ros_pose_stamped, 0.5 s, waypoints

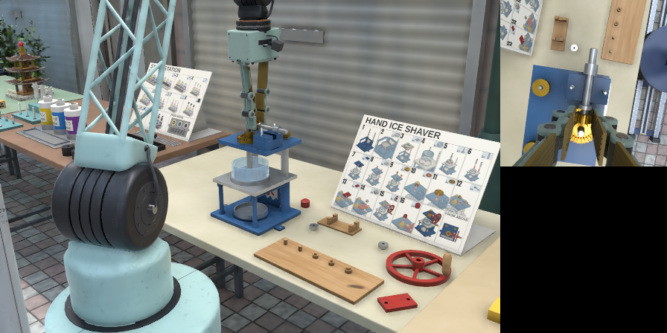R 278 -614 307, 0 0 -100, -1 100 0, 27. Base. Camera -679 415 686, 65 -68 -35, -73 -68 -3
pose: {position: {x: 0.2781, y: -0.6138, z: 0.3072}, orientation: {x: 0.004, y: -1.000, z: -0.001, w: 0.002}}
gripper: {position: 0.0265}
base: {forward: 0.0000, left: 0.0000, turn_left: 0.000}

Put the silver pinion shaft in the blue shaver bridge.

pose: {position: {x: 0.2779, y: -0.6130, z: 0.2949}, orientation: {x: 0.004, y: -1.000, z: 0.000, w: 0.003}}
gripper: {position: 0.0003}
base: {forward: -0.0002, left: 0.0000, turn_left: 0.000}
